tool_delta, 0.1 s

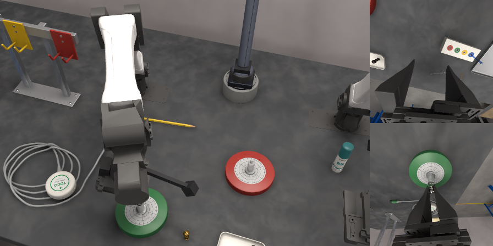R -108 751 409, -25 97 3, -10 1 -100, 13. L 347 716 349, -2 100 3, 98 3 -22, 75. Camera 827, -1 77 64, 100 2 0

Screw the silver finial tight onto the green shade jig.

R502500501498501492512 L500500500500500500500
